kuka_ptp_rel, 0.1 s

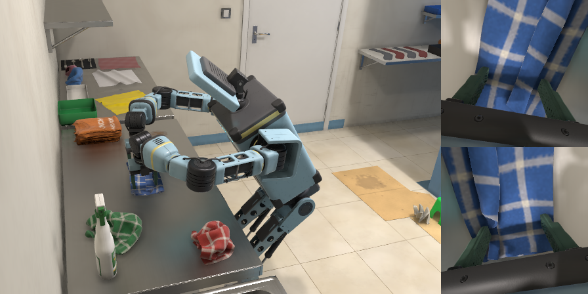R joints 126 27 -90 91 99 -89 -27, 534 -91 917, -4 9 -99, 100 2 -4, 77. L joints 126 24 -89 88 -80 87 -26, 542 71 919, -4 -14 -99, -100 -1 4, 77. Torso joints 351. Base. Camera 737 1601 1887, -28 -84 -46, -95 30 3

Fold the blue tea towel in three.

R: PTP_REL {A1 -0.03, A2 0.19, A3 0.02, A4 0.61, A5 -0.01, A6 0.02, A7 0.43}
R: GRIP(81.7)
L: PTP_REL {A1 -0.03, A2 0.34, A3 0.10, A4 0.80, A5 -0.03, A6 -0.19, A7 0.42}
L: GRIP(81.4)
